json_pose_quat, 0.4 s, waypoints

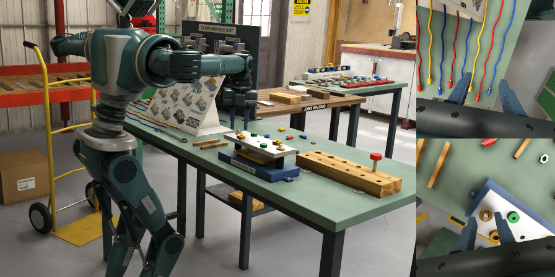R 229 -426 116, -1 -1 -100, 73 -68 0, 33. L 227 392 181, 0 0 -100, -100 0 0, 50. Base. Camera -752 -1573 506, 57 77 -28, 81 -59 3
{"right": {"position": [0.229, -0.426, 0.116], "rotation": [0.004, 0.916, 0.400, -0.007], "gripper": 0.033}, "left": {"position": [0.227, 0.392, 0.181], "rotation": [0.001, 0.706, -0.709, -0.002], "gripper": 0.050}, "base": [0.000, 0.000, 0.000]}

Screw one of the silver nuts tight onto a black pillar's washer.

{"right": {"position": [0.269, -0.439, 0.128], "rotation": [0.006, 0.871, 0.492, -0.006], "gripper": 0.030}}
